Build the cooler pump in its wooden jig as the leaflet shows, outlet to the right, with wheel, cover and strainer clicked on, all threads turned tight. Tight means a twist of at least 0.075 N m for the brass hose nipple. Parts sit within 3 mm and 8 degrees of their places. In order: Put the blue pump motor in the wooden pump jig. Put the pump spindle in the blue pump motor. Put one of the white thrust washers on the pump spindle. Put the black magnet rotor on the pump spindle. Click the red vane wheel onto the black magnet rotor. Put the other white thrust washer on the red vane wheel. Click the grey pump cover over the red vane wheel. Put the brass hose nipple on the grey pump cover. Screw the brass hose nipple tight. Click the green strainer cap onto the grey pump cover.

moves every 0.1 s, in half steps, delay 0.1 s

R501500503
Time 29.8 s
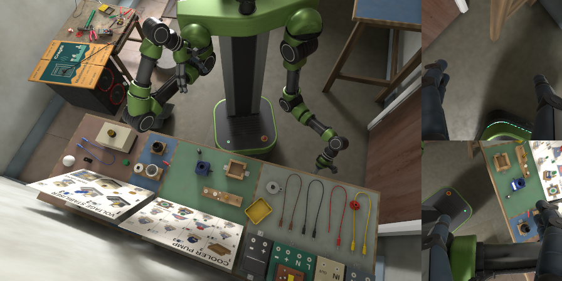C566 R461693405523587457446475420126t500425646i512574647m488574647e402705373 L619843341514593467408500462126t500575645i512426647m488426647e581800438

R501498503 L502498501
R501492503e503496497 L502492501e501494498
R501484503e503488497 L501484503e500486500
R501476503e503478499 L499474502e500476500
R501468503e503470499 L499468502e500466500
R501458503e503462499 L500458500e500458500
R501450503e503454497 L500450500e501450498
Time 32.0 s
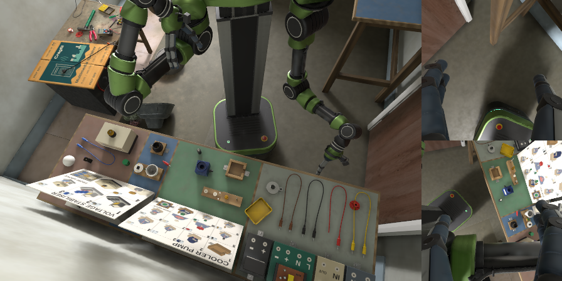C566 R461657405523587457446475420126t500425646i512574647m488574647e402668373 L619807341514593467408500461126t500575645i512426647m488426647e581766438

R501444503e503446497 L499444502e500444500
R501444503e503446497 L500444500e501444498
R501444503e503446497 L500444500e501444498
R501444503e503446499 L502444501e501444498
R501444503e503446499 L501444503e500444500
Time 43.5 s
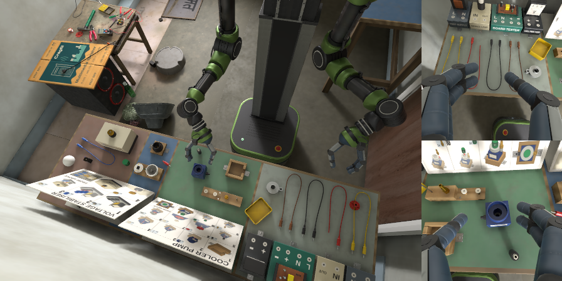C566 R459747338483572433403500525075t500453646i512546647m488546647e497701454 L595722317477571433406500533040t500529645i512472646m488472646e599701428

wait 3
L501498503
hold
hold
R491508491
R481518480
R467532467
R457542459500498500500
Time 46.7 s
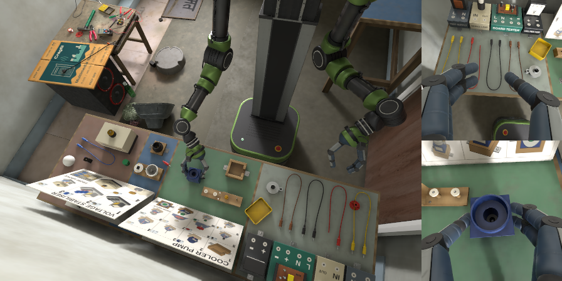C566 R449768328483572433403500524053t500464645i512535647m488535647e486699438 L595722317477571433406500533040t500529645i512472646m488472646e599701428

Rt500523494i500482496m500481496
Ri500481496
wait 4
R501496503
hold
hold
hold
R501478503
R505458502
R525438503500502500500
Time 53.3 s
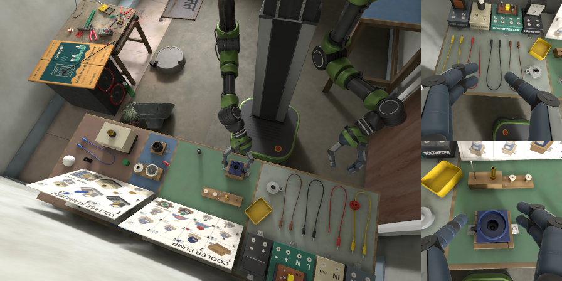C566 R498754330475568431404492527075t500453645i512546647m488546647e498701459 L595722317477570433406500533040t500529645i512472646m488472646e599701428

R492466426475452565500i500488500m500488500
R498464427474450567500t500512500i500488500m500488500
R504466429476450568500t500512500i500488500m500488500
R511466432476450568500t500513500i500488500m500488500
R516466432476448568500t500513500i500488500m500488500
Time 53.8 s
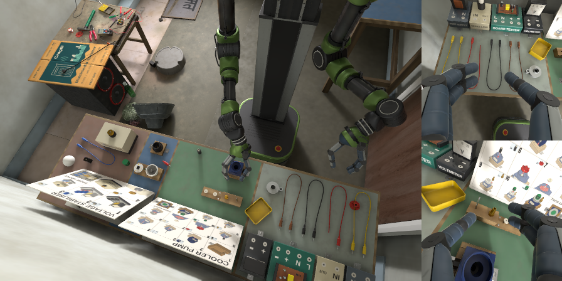C566 R497747316475544414411454503045t500469646i512531647m488531647e497701450 L595722317477571433406500533040t500529645i512472646m488472646e599701428

R522470437478446567500t500503499i500498500m500498500
R526472439478446567500t500509497i500493498m500493498
R532474444480446568500t500503500i500495500m500495500
R535478448480444568500t500508498i500493499m500493499
R539482454483444567500t500500501i500499501m500499501
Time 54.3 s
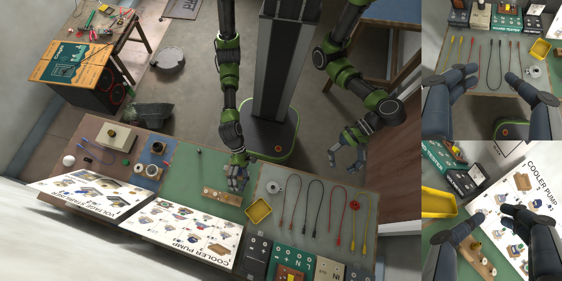C566 R501740303493521403444419486020t500482644i512520646m488520646e497700440 L595722317477571433406500533040t500529645i512472646m488472646e599701428

R539484458484442565500t500504499i500497499m500497499
R541488464485442566500t500497501i500500501m500500501
R541494468486442564500
R541500473486442564500t500497501
R539504476488442565500
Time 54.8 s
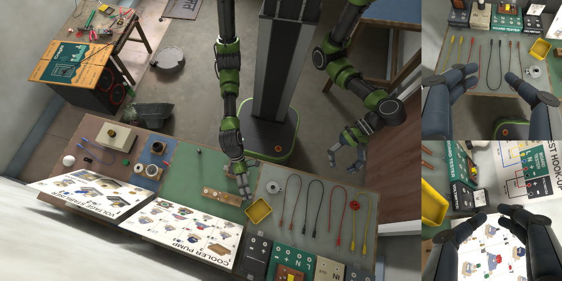C566 R509738294523514404491402484016t500483645i512517647m488517647e497698430 L595722317477571433406500533040t500529645i512472646m488472646e599701428

R537508482488440565500
R533510484491438564500
R529514489493438563500
R525518494493438563500
R519520498493438563500
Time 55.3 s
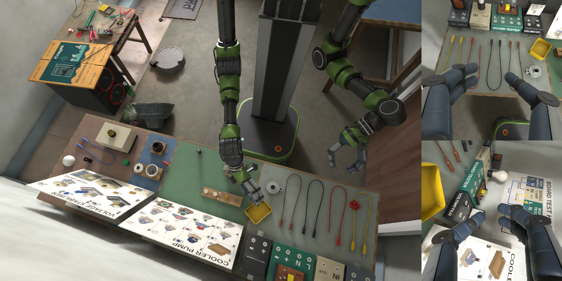C566 R517740290552523418537407497018t500482645i512517647m488517647e497694420 L595722317477571433406500533040t500529645i512472646m488472646e599701428

R515522500493438563500
R507524503496438562500
R501526507498436563500
R492524507500436562500
R484526510500436562500
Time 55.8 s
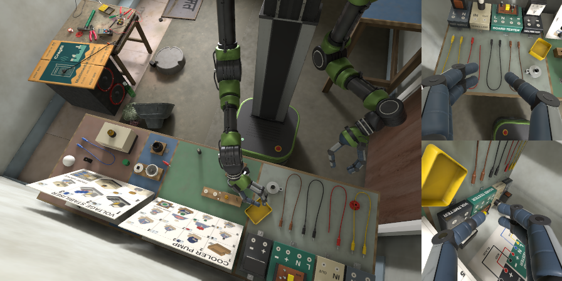C566 R521745290567547443568430523018t500482645i512517647m488517647e497690411 L595722317477571433406500533040t500529645i512472646m488472646e599701429

R477522512501436560500
R469520510503436561500
R460516510503436561500
R451514511505434562500
R443508509506434560500
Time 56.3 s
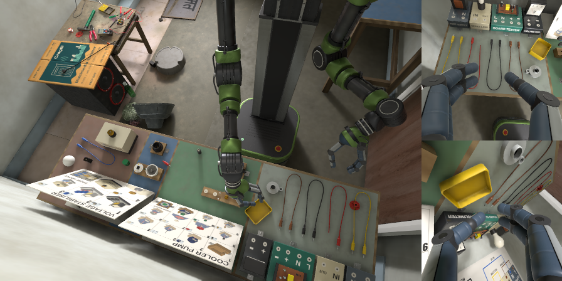C566 R516750292561574472574460554018t500482645i512517647m488517647e497685403 L595722317477571433406500533040t500529645i512472646m488472646e599701429

R438502507508434561500
R438498505509436557500
R441494504510440555500
R450492504509448548500
R459492503509458539500
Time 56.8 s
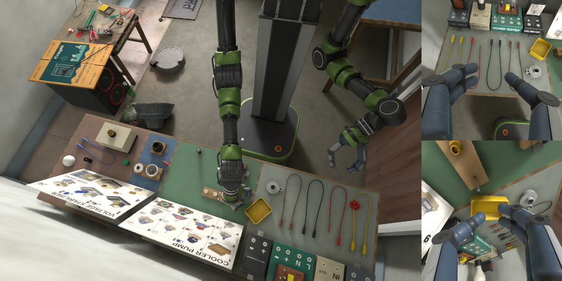C566 R504752294534594498555482582018t500482645i512517647m488517647e497679394 L595722317477571433406500533040t500529645i512472646m488472646e599701429

R472494503504472526500
hold
hold
hold
hold
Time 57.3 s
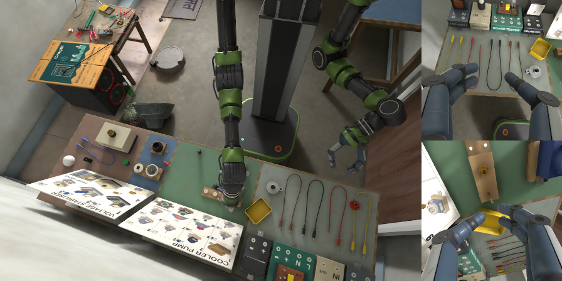C566 R499751294516598506540488591018t500482645i512517647m488517647e497676392 L595722317477571433406500533040t500529645i512472646m488472646e599701429

hold
R500512509
R500528513503500499500
R500538513
R500538509
R498526504
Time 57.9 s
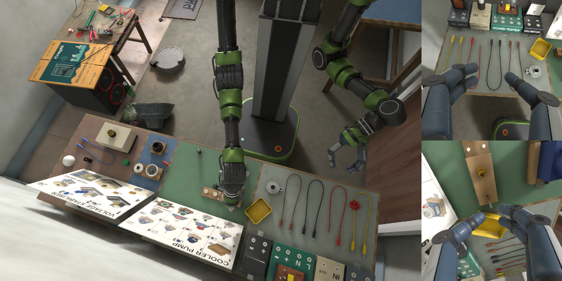C566 R499755295516598507540487591018t500482645i512517647m488517647e497676392 L595722317477571433406500533040t500529645i512472646m488472646e599701429

R498514504
hold
Rt500504500i500495499m500495499
Rt500505500i500494499m500494499
Ri500494500m500494500
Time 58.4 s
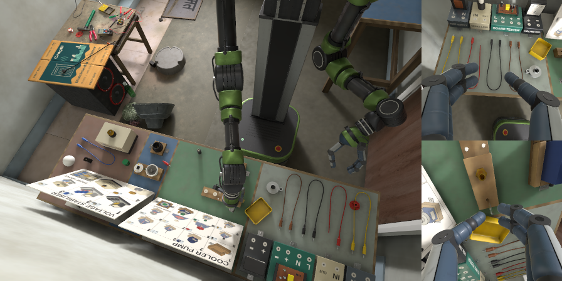C566 R499758296517598507540487591017t500482645i512517647m488516647e497675391 L595722317477571433406500533040t500529645i512472646m488472646e599701429

Rt500505500i500495500m500495500
Rt500505500i500496500m500496500
Rt500505500i500495500m500495500
Rt500505500i500495500m500495500
Rt500505500i500495500m500495500
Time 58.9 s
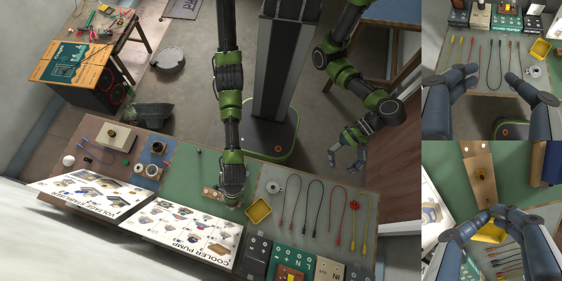C566 R499758296517598507540487591001t500490645i512509647m488509647e497675391 L595722317477571433406500533040t500529645i512472646m488472646e599701429

Rt500503499i500498499m500498499
Rt500504497i500496497m500497498
hold
Rt500505498i500494498m500497499
Ri500495499
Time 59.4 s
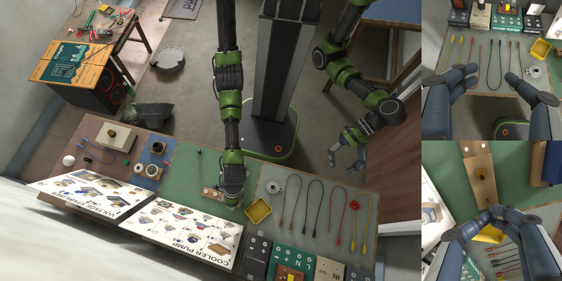C566 R499758296517598507540487591000t500494644i512506646m488504645e497675391 L595722317477571433406500533040t500529645i512472646m488472646e599701429

hold
hold
R499480502i500495498
R500458504
R499428513
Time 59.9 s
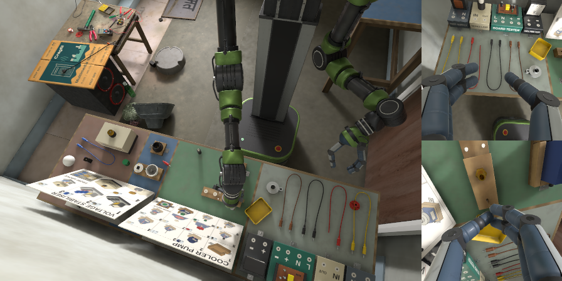C566 R499757296517598507540487591000t500494645i512506647m488504646e497676391 L595722317477571433406500533040t500529645i512472646m488472646e599701429

R501410527500504500500
R501404555500508500500
R501412584500514500500
R502428611500518500500
R503446624500520500500
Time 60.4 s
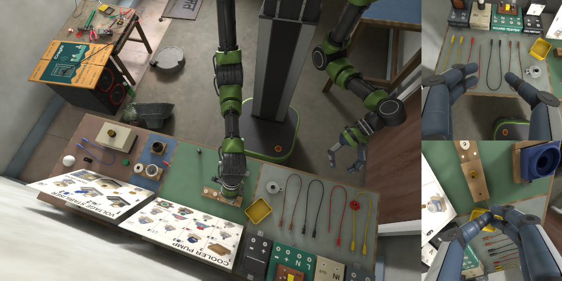C566 R499743302517598506543488589000t500494645i512506647m488504646e497684401 L595722317477571433406500533040t500529645i512472646m488472646e599701429

R503468629500520500500
R502488626503520499500
R501504608503518499500
R502514587503514499500
R501514555
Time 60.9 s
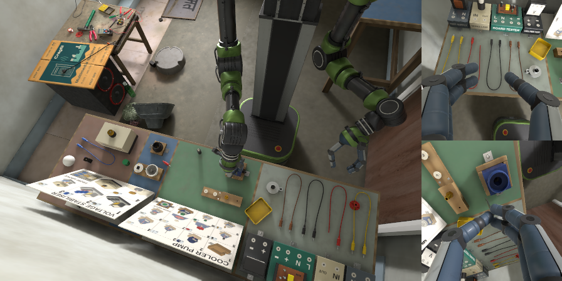C566 R499736325517598503555488583000t500494645i512506647m488504646e498695423 L595722317477570433406500533040t500529645i512472646m488472646e599701429

hold
hold
hold
hold
R500498504500502500500
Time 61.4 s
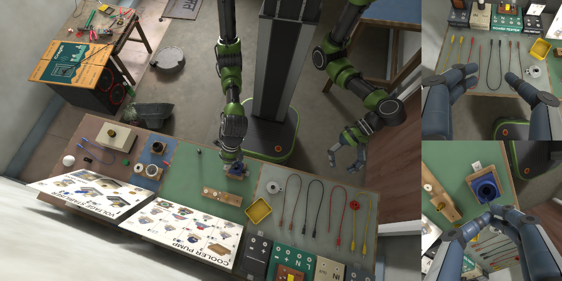C566 R499738331517598503558487581000t500494645i512506647m488504646e498697429 L595722317477571433406500533040t500529645i512472646m488472646e599701428

hold
hold
hold
R498500499509500500500
R496504498518500499500
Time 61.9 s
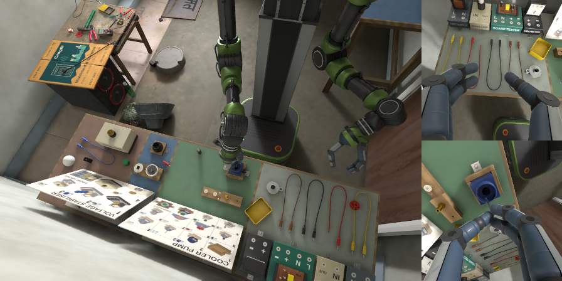C566 R499738332517598504558487580000t500494645i512506647m488504646e498697429 L595722317477570433406500533040t500529645i512472646m488472646e599701428

R495520498521500498500
R495538498520500500500
R496558500
R497566501
R499562502
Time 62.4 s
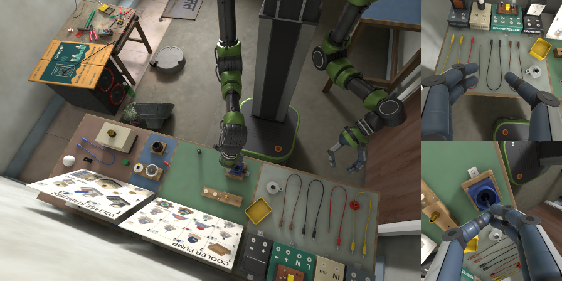C566 R499744331518597515558478578000t500494645i512506647m488504646e498695423 L595722317477571433406500533040t500529645i512472646m488472646e599701428

R501550503
R501536503
R499524502
R499516502
R499512502
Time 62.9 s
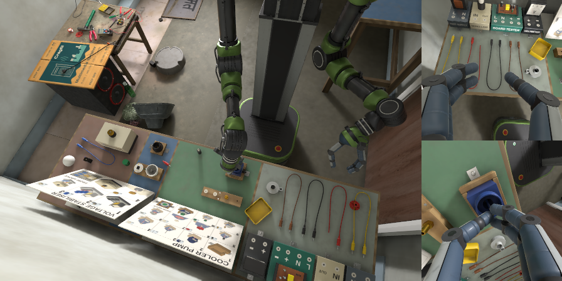C566 R499753331517597515558477578000t500494645i512506647m488504646e498695423 L595722317477571433406500533040t500529645i512472646m488472646e599701429

R499512502
R499512502
hold
hold
hold
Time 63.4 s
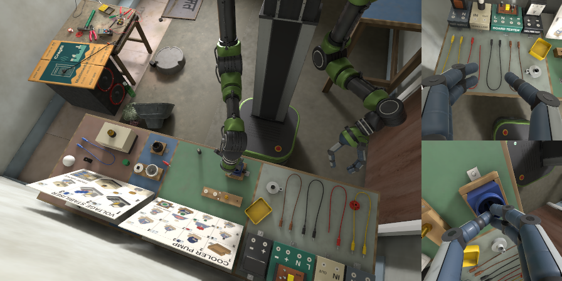C566 R499755331517597515558478578000t500494645i512506647m488504646e498695423 L595722317477571433406500533040t500529645i512472646m488472646e599701428

hold
Rt500503499i500497499m500499500
Rt500497500i500502499m500505500
Rt500490501i500509500m500511501
Rt500488501i500510500m500512501
Ri500509501
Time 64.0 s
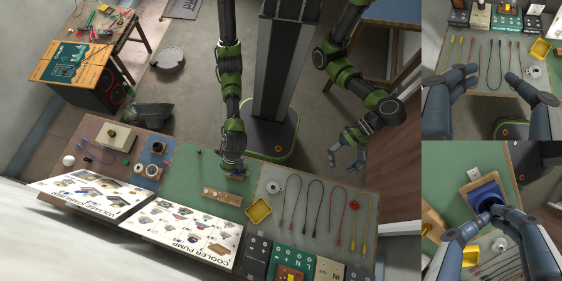C566 R499755331517597515558478578000t500491645i512508646m488507646e498695423 L595722317477571433406500533040t500529645i512472646m488472646e599701428

Rt500495500i500505500m500505500
hold
hold
R499488502t500498500
R501466503t500497500
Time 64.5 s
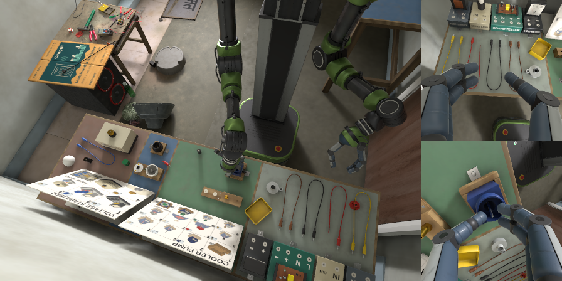C566 R499755331517597515558478578016t500483645i512517646m488517646e498695423 L595722317477571433406500533040t500529645i512472646m488472646e599701428

R504444500501506494500
R511428496500518485500t500500501
R520428489501534474500t500497500i500504500m500504500
R528438482501550463500
R531456475503562455500
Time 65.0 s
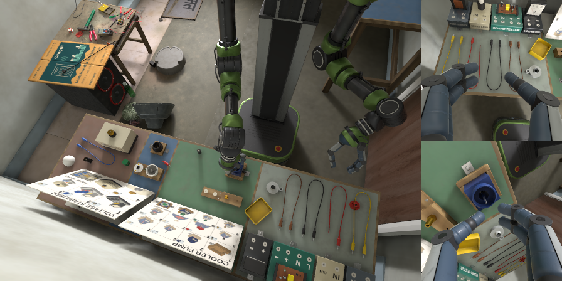C566 R501745330527596512564473572021t500480646i512518646m488518646e498695422 L595722317477570433406500533040t500529645i512472646m488472646e599701428

R532470468503570451500
R527484466505572450500
R521490463507574451500
R514494460509574451500
R508498459511576452500
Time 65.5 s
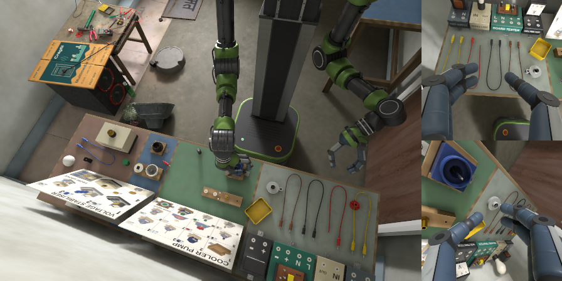C566 R507740323558581495577448537026t500478645i512521646m488521647e495694418 L595722317477571433406500533040t500529645i512472646m488472646e599701428

R501500459512576455500
R495500458515576456500
R486500458517576457500
R479500460519576458500
R472502461519576458500
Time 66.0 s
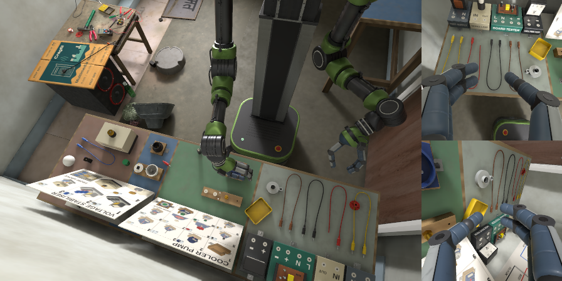C566 R507739314570563468565424493026t500478645i512521646m488521647e492693416 L595722317477571433406500533040t500529645i512472646m488472646e599701429

R466504463521576459500
R460506466525576461500
R457508469527576460500
R453512472529574460500
R449514477529574460500
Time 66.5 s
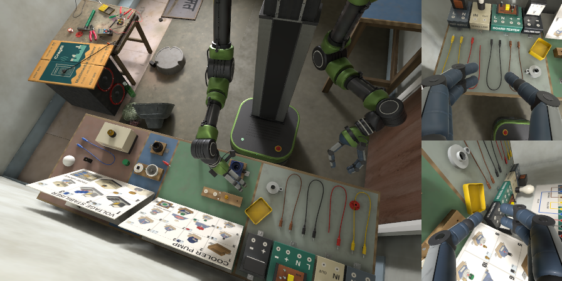C566 R500740306563552442529415455026t500478645i512521646m488521647e489692415 L595722317477571433406500533040t500529645i512472646m488472646e599701429

R447518480531572461500
R442522487533572462500
R442526491534572463500
R442530498537572462500
R441540504537572462500
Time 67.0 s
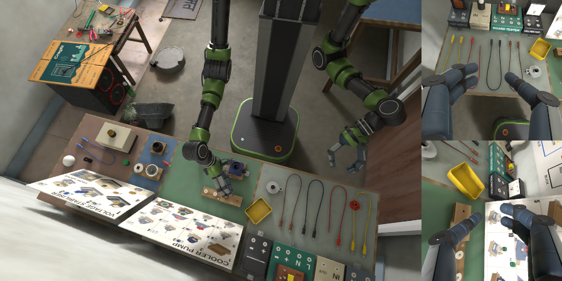C566 R489745302543553427480426435026t500478645i512521646m488521647e486691413 L595722317477571433406500533040t500529645i512472646m488472646e599701429

R440552510540570461500
R442564515540568461500
R448572518542564462500
R456570519538558465500
R468562518533548471500
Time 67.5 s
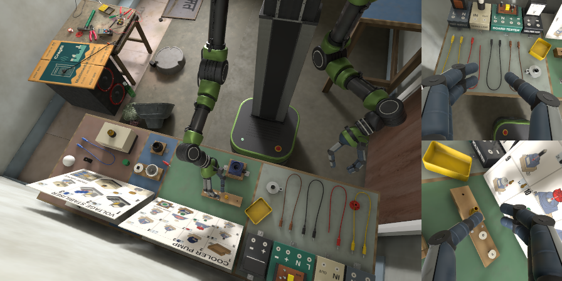C566 R478756303524564427434455439026t500478645i512521646m488521647e482689412 L595722317477571433406500533040t500529645i512472646m488472646e599701429

R478544514523536480500
R489526510514520489500
R495510506507510494500
hold
hold
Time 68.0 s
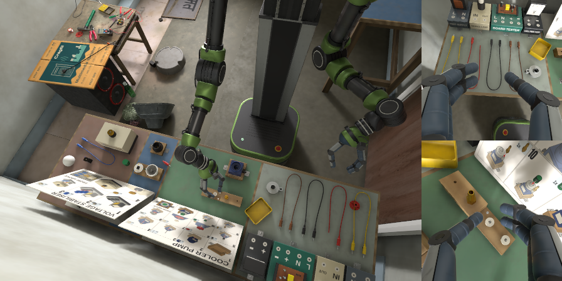C566 R474764305518571432419471449026t500478645i512521646m488521647e479687409 L595722317477571433406500533040t500529645i512472646m488472646e599701429

hold
R498514499
R497528497
R497538497
R498538499
R499526502
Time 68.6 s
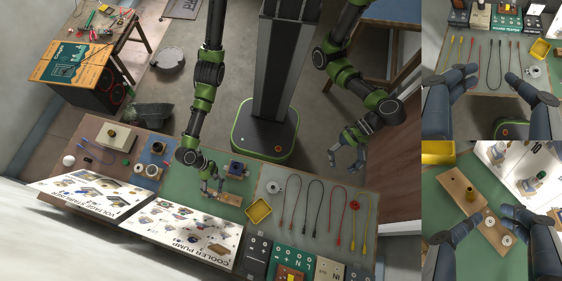C566 R474767305518571432419472449026t500478645i512521646m488521647e478685406 L595722317477571433406500533040t500529645i512472646m488472646e599701429

R501514503
hold
Rt500504500i500496500m500496500
Rm500495500
Rt500504500i500495500
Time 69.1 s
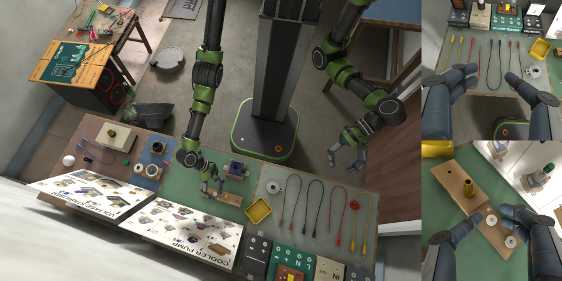C566 R473771305518571432419472449025t500478645i512520646m488520647e477683403 L595722317477570433406500533040t500529645i512472646m488472646e599701429

Rt500504500i500495500m500495500
Rt500504500i500495500m500495500
Rt500504500i500495500m500495500
Rt500504500i500495500m500495500
Rt500499500i500495500m500500499
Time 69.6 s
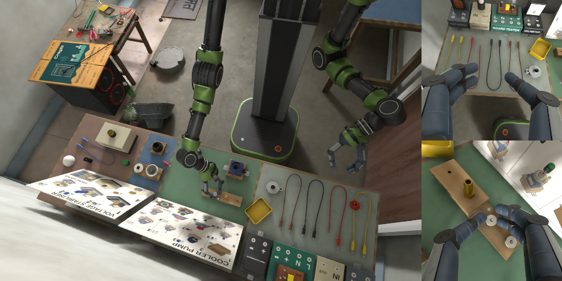C566 R473771305518571432419472449012t500484645i512513647m488514647e477682403 L595722317477571433406500533040t500529645i512472646m488472646e599701429

Ri500495500m500500499
Ri500495500
Ri500495500
Rt500504499i500499499m500498499
Rt500506499i500499499m500496499
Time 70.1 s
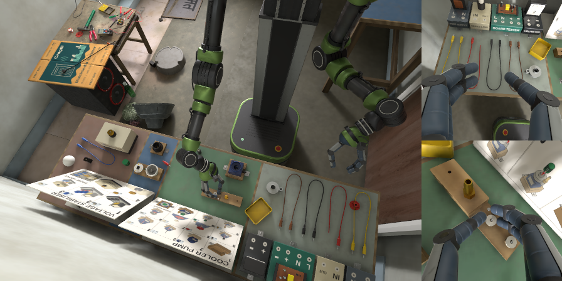C566 R473771305518571432419472449010t500483645i512506647m488514647e477683403 L595722317477571433406500533040t500529645i512472646m488472646e599701429

hold
Rm500495499
Ri500499499m500494498
Rm500493498
hold
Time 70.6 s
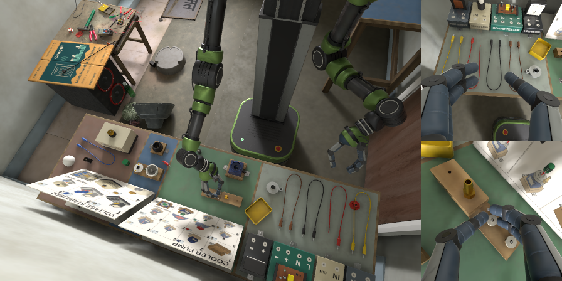C566 R473771305518571432419472449006t500486645i512505646m488514647e477683403 L595722317477571433406500533040t500529645i512472646m488472646e599701429

hold
R501476503
R504452506
R521432521499504502500
R543424540499510502500
